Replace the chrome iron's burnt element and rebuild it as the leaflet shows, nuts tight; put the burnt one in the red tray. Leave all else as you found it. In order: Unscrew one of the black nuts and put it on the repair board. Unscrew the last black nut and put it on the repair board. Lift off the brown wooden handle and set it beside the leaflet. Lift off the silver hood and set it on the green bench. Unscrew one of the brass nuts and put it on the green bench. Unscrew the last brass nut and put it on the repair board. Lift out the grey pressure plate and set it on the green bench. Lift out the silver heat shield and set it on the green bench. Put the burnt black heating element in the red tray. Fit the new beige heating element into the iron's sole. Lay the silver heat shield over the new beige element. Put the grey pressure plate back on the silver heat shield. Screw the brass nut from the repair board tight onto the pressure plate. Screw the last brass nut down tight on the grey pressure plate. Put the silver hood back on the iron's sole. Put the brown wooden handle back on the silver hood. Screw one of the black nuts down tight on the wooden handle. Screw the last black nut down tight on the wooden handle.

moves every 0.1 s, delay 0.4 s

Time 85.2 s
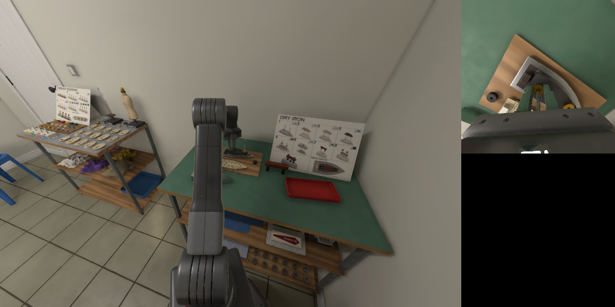C536 R502636451500600500587500550022e486545365

R500499499500444500500
R500499499500444500500
R500499499500445500500
R500499499500445500500
R500499499500446500500
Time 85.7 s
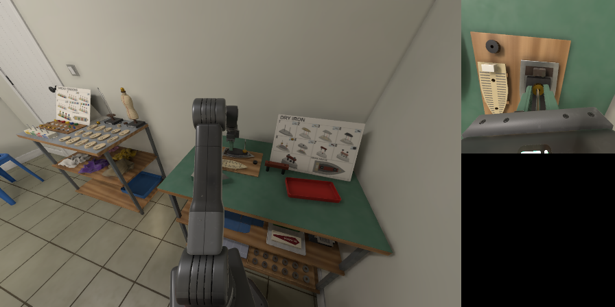C536 R502636451500600500500500600022e486545365

R500499499500454500500
R500499499500465500512
R500499499500480500500
hold
hold
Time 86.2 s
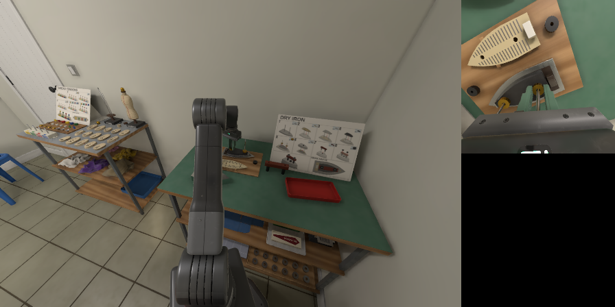C536 R502636451500600500414500550022e486545365

R499499499500503500500
R499499499500514500500
R499499499500528500500
R500499499500541500500
R500500499500551500500
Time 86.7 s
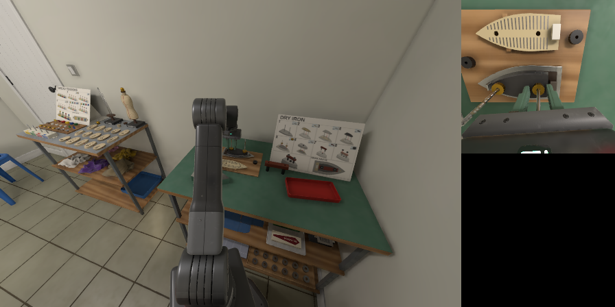C536 R502636451500600500402500519034e486545365

R500500499500555499500
R499499499500555499500
R499499499501555500500
R500499499501555500500
R500499499500555500500
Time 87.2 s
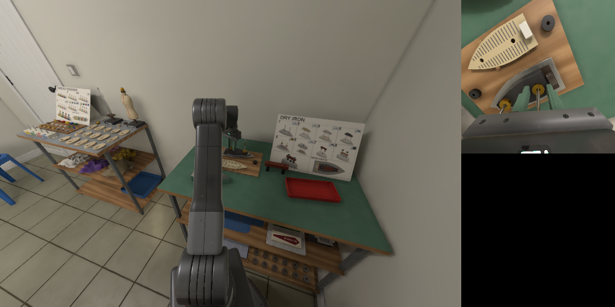C536 R502636451500600499430500571034e486545366

R499499499500555500500
R499499499500555500500
R500499499500555500500
R500499499500555500500
R499499499500555500500
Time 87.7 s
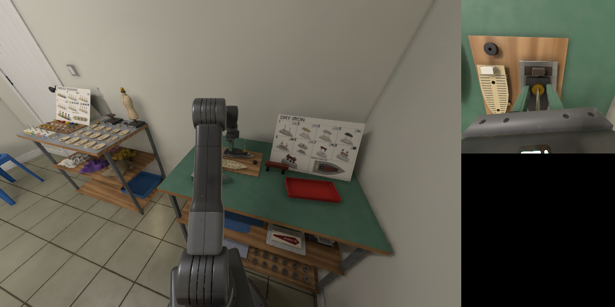C536 R502636451500600500527500596034e486545365

R499499499500556500500
R500499499500556500500
R500499499500555500500
R500499499500555500500
R499499499500555500500
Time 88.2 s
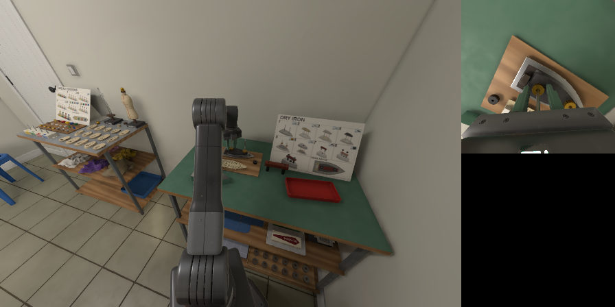C536 R502636451500600500597500525034e486545365

R499499499500555500500
R500499499500555500500
R500500499501554500500
R500500499501546500500
R499499498500535500466
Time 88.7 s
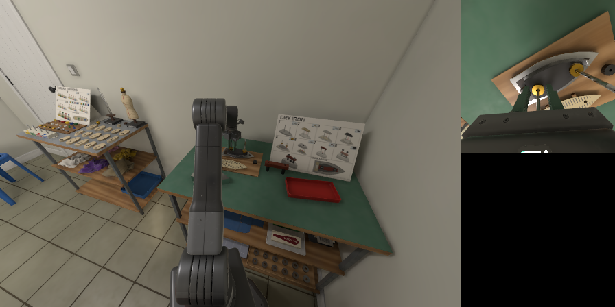C536 R502636451500600500569500428034e486545366

R499498499500519500500
R499499499500506500500
R500499499
hold
hold
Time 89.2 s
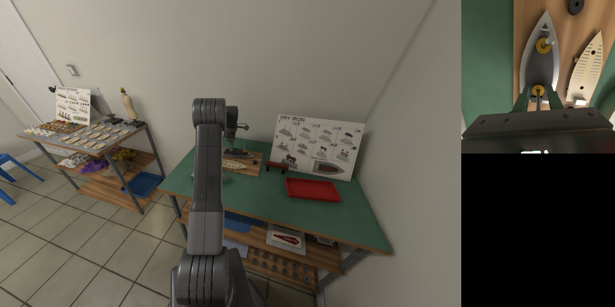C536 R502637451500600500486500401034e486545365

R500499499500486500500
R500499499500470500500
R500499499500458500500
R500499499500450500500
R500499499500446500500
R500499499500445500500
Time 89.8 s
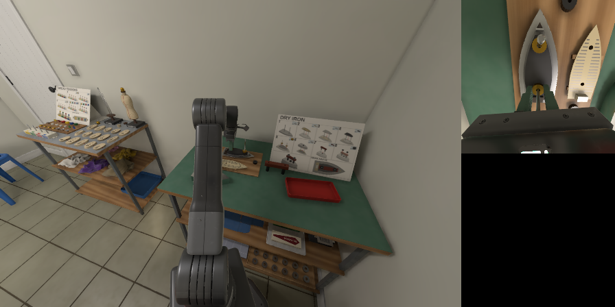C536 R502636451500600500489500401022e486545365

R500499499500445500500
R500499499500445500500
R500499499500444501500
R499499499500444501500
R499499499500445500500
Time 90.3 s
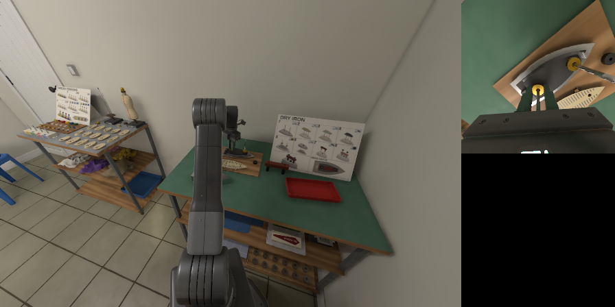C536 R502636451500600500573500432022e486545365

R499499499500445500500
R499499499500445500500
R500499499500445500500
R499499499500445501500
R499499499500445501500
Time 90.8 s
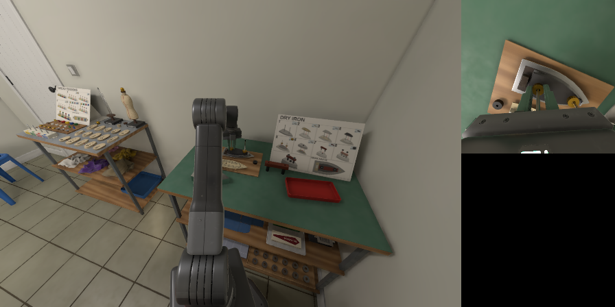C536 R502636451500600500595500530022e486545365

R499499499500444500500
R499499499500444500500
R499499499500445500500
R499499499500445500500
R499499499500445500500
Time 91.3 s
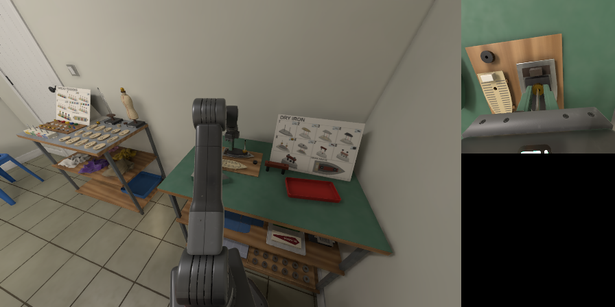C536 R502636451500600500521500598022e486545365

R499499499500446500500
R499499499500454500500
R499499499500465500512
R499499499500480500500
hold
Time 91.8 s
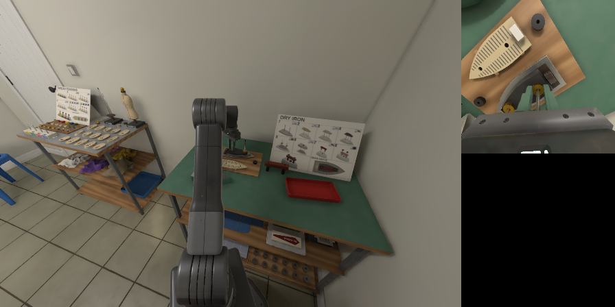C536 R502636451500600500426500567022e486545365

hold
hold
hold
R500499499500502500500
R500499499500514500500
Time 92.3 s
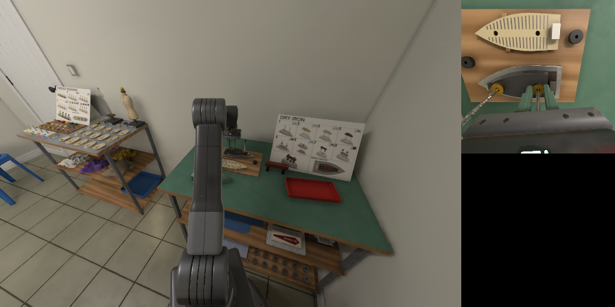C536 R502636451500600500402500519024e486545365

R500499498500529500500
R500499498500542500500
R500499499500551500500
R500499500500555500500
R500499499500556500500
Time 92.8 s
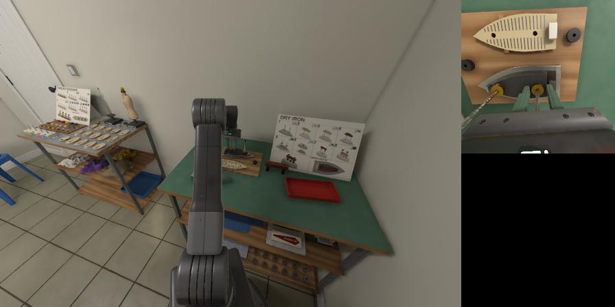C536 R502636451500600500404500528034e486545366

R499499499500556500500
R499499499500556499500
R500499499500556499500
R500499499500556500500
R500499499500556500500
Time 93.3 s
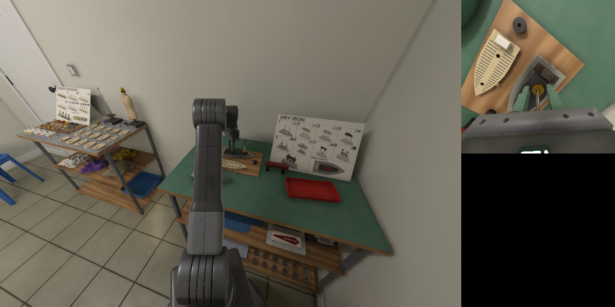C536 R502636451500600500466500594034e486545366

R499500499500556500500
R499500499500556500500
R500499499500556500500
R500499499500556500500
R499499499500556500500
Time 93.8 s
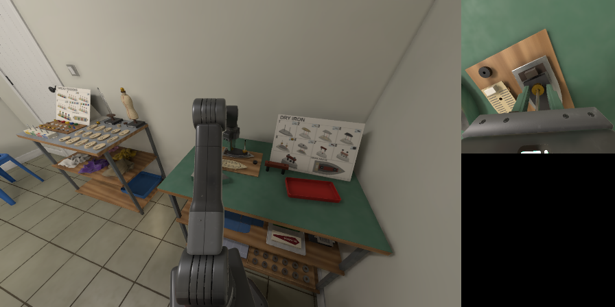C536 R502636451500600500566500575034e486545366

R499499498500556500500
R500499499500554500500
R500499499500546500500
R500499499500536500466
R499499499500520500500
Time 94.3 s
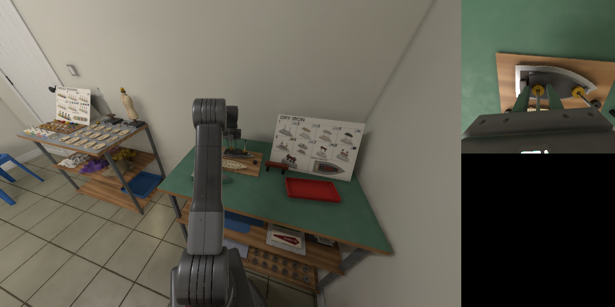C536 R502636451500600500598500478034e486545366

R499499499500507500500
hold
hold
hold
hold
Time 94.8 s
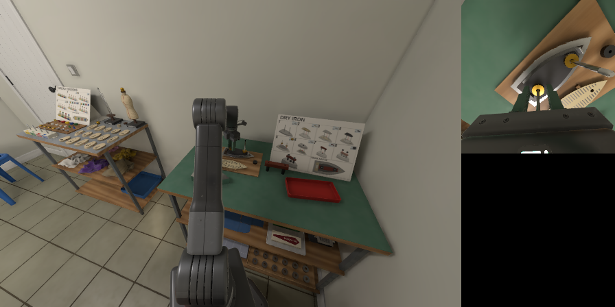C536 R502636451500600500557500418034e486545365

hold
R500499499500485500500
R500499499501470500500
R500499499501458500500
R500499499500449500500
R500499499500445500500
R500499499500444500500
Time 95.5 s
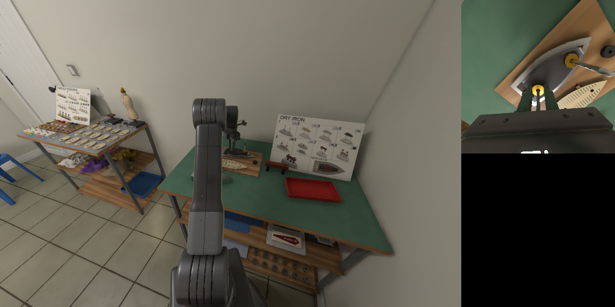C536 R502636451500600500563500422022e486545366

R499499499500443500500
R499499499500443500500
R499499499500444500500
R499499499500444500500
R499499499500444500500
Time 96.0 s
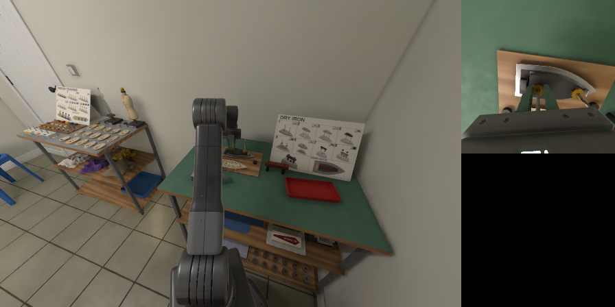C536 R502636451500600500600500505022e486545366

R499499499500444500500
R499499499500444500500
R499499499500444500500
R499499499500444500500
R499499499500444501500
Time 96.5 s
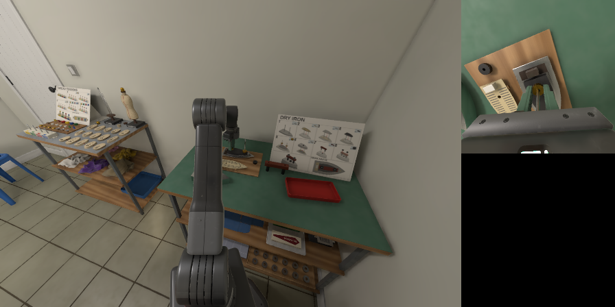C536 R502636451500600500543500590022e486545366

R500499499500444500500
R500499499500446500500
R499499499500454500500
R499498499500464500500
R500497499500480500500
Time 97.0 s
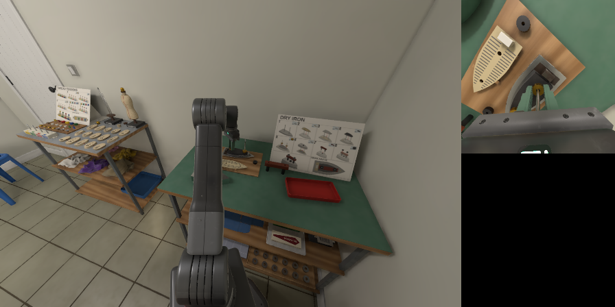C536 R502636451500600500442500581022e486545365

R500496499500493500500
hold
hold
hold
R500491499
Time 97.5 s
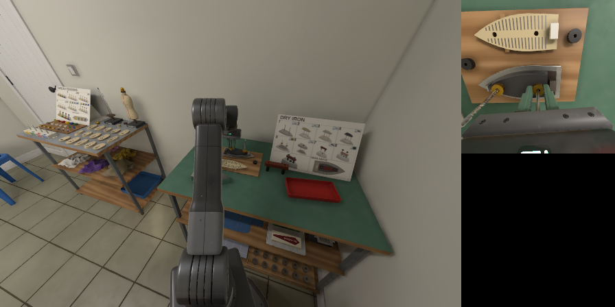C536 R502636451500600500402500520022e486545365

R499482499
R499471498
R500464498
R500460499
R500461499
R499460499
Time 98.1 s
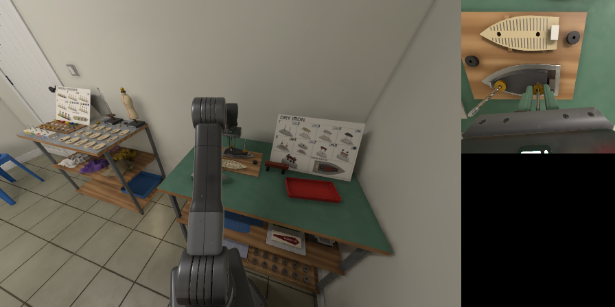C536 R502632451500600500402500519022e486544364

R498461499500502500500
R492464496500508500500
R484468493500517500500
R470479488500532500500
R459491484500546500500
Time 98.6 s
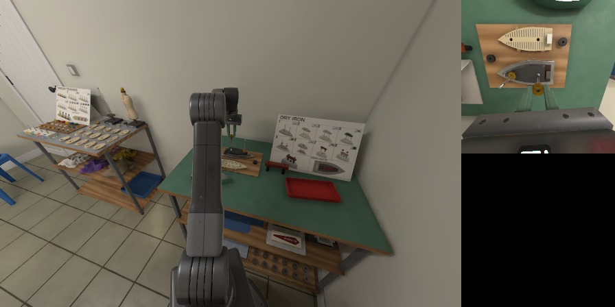C536 R502611451500600500402500519022e486540360

R452497482500552500500
R451502481500555500500
R451509481500556500500
R452517481500555500500
R455530482500551501500
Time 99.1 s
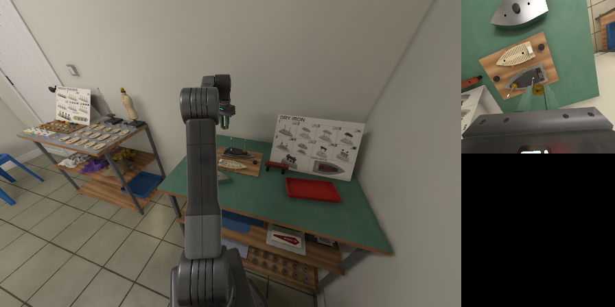C536 R490598446500600500421500562022e480534354

R461542485500545501500
R473552489500532500500
R484558493500520500500
R492558496500510501500
R498555498
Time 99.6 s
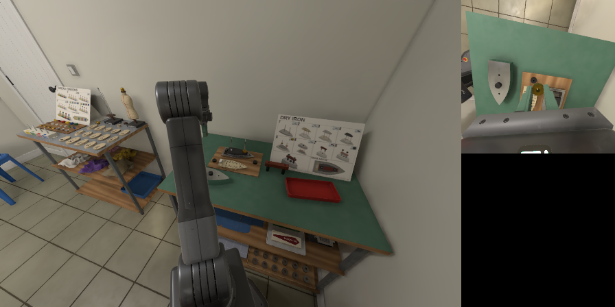C536 R464606437500600500512500599022e470529346

R500542499
R501528499
R501517499
R500511499
R500506499
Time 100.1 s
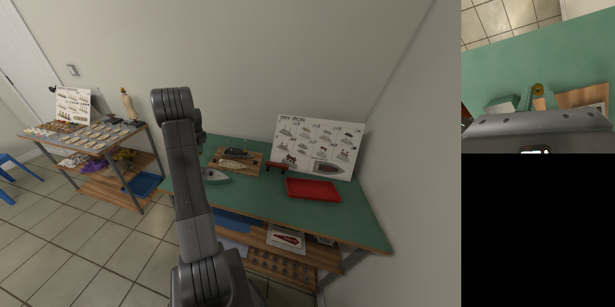C536 R453641436500600499546501589022e462539355

hold
hold
R501500499500500500515
hold
hold
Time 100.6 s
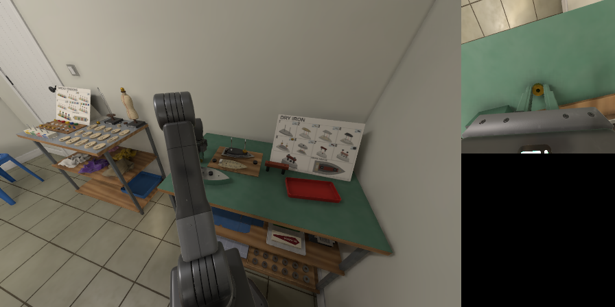C536 R453651436500600500545500589022e460542358

hold
R500499499
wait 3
R500492500
R500483500
R501468499500502500500
R503456499500505500500
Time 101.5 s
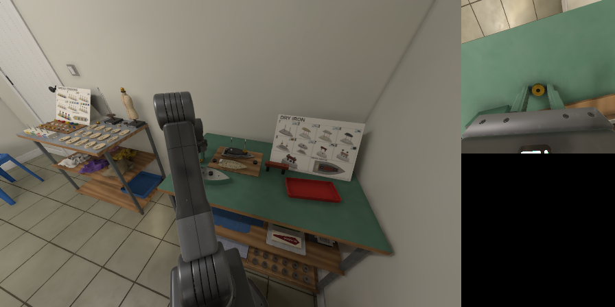C536 R453651436500600500545500589037e461542359

R509447501500516500500
R516445502500528500500
R523453503500540500500
R528463504500549500500
R530474505499553500500
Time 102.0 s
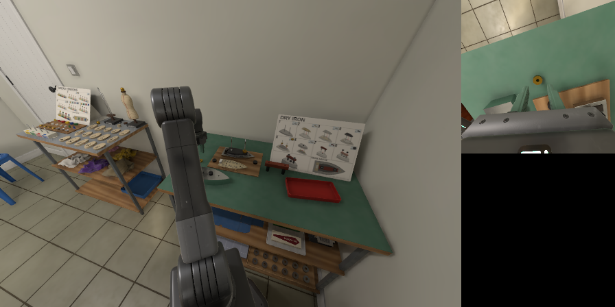C536 R454635436500600500551500586037e462538354

R530482504499553500500
R530488504500553499500
R530491504500554499500
R529494504500554500500
R529497504500553500500
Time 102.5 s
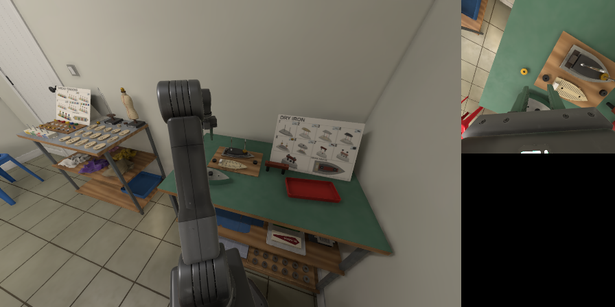C536 R470611436499600500598501519037e472529346

R530498504500553500500
R530499504500553500500
R529499504500553500500
R529499504500553499500
R530500504500553499500
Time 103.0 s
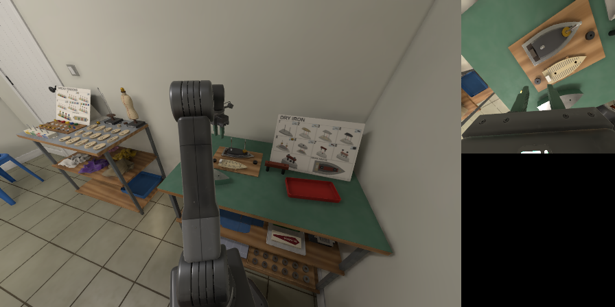C536 R487607439500600500567500426037e479530348

R529500504501554499503
R529499504501554500500
R529499503500553500500
R530501504500553500500
R528505504500552499500
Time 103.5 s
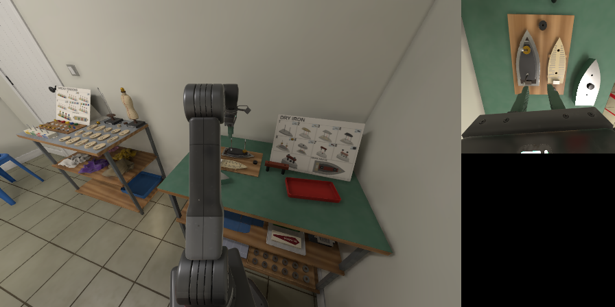C536 R503607442500600500473500404037e486532352

R524514503500544499500
R517525502500533500500
R509535500501518500500
R502540499
R500531499500501499500
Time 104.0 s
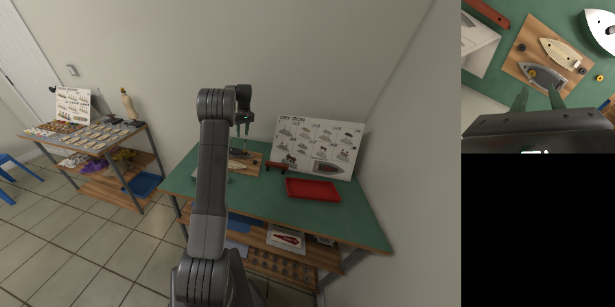C536 R519609445500600500404500471040e493536356

R500519499
R499509499
hold
hold
hold
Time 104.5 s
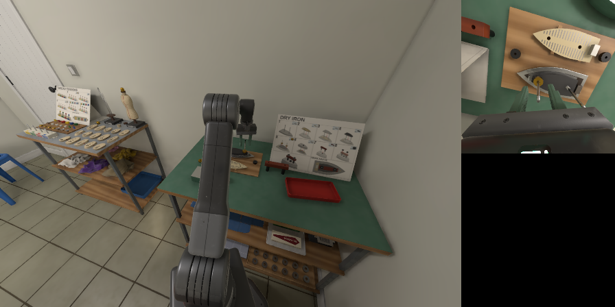C536 R523627445500600500400500494040e495541361

R499503499
R499508499501499500500
R499512499
R500513498
R500512499
R499509499
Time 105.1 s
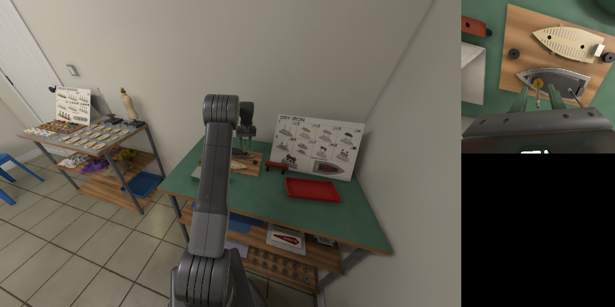C536 R522630445500600500400500494040e495541361

R499505499
hold
hold
R499499498500500500460
hold
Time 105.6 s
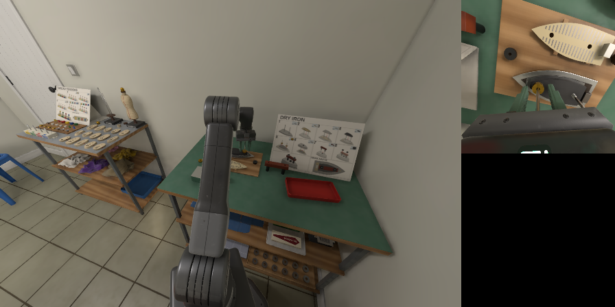C536 R522636445500600500400500493040e496543363

R500499499
hold
hold
hold
R499499500500487500500
R499499500500471500500
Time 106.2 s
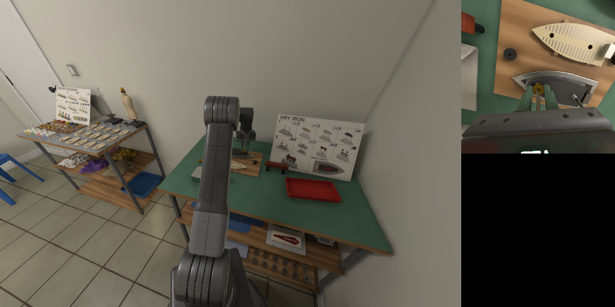C536 R522636445500600500400500493023e496543363

R499499499500458500500
R499499499500449500500
R499499499500446500500
R499499499500446500500
R499499499500446501500
R499499499500445501500
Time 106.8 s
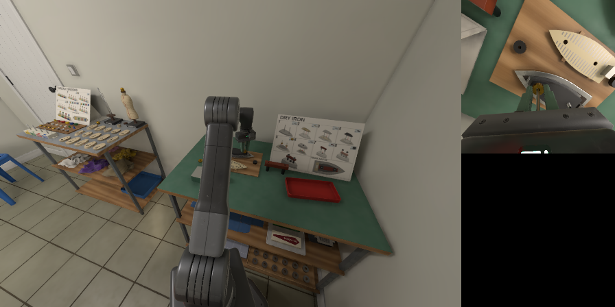C536 R522636445500600500410500456022e496543363

R499499499500445500500
R499499499500446500500
R499499499500446500500
R499499499500445500500
R499499499500445500500
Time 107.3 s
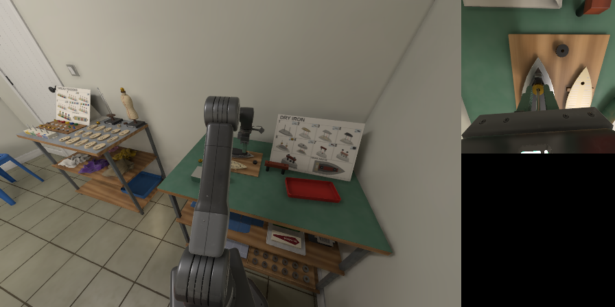C536 R522636445500600500492500400022e496543363

R499499499500446500500
R499499499500446500500
R499499499500445500500
R499499499500445500500
R499499499500445500500
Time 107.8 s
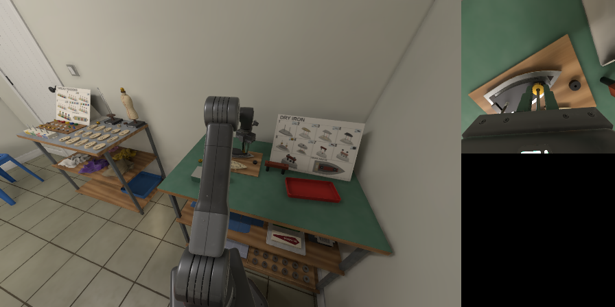C536 R522636445500600500582500443022e496543363

R499499499500446500500
R500499499500446500500
R500499499500445500500
R500499499500445500500
R500499499500446500500
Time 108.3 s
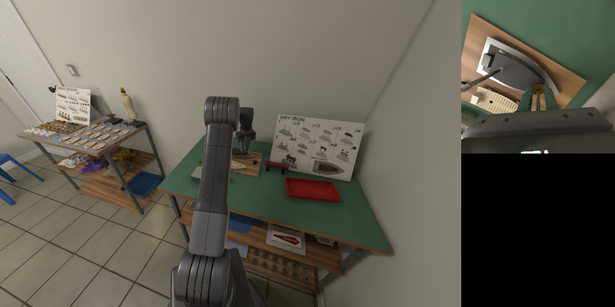C536 R522636445500600500591500542022e496543363

R500499499500446500500
R500499499500445500500
R500499499500445500500
R499499499500446500500
R499499499500447500500
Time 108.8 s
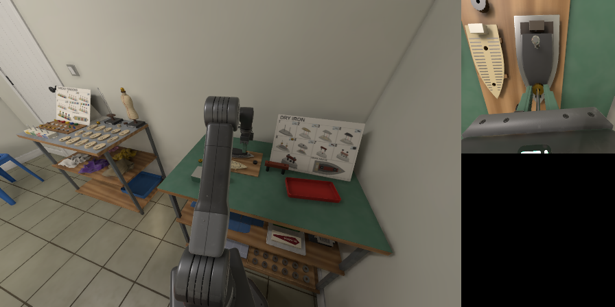C536 R522636445500600500511500599022e496543363

R500499499500454500500
R500499499500465500512
R500499499500481500500
R500499499500494500500
hold
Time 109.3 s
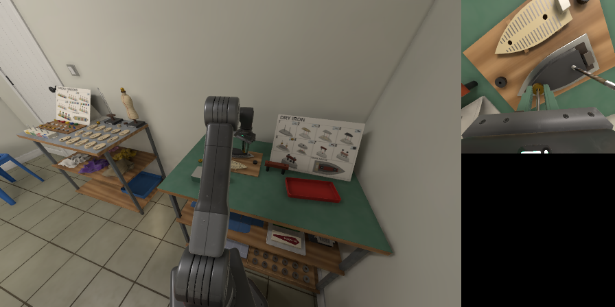C536 R522636445500600500420500560022e496543363

R499499499500502500500
R499499499500514500500
R499499499500528500500
R499499499500542500500
R499499499500551500500
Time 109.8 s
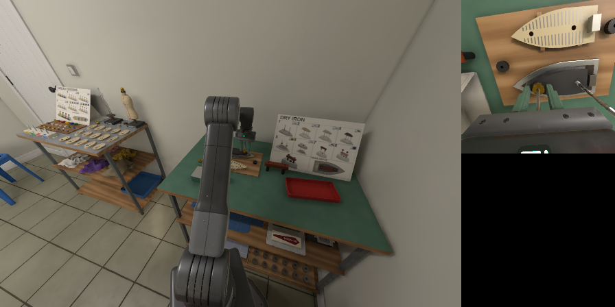C536 R523636445500600500405500531034e496543363

R499499499500554499500
R500499499500555499500
R500499499500555500500
R500499499500555500500
R499499499500555500500
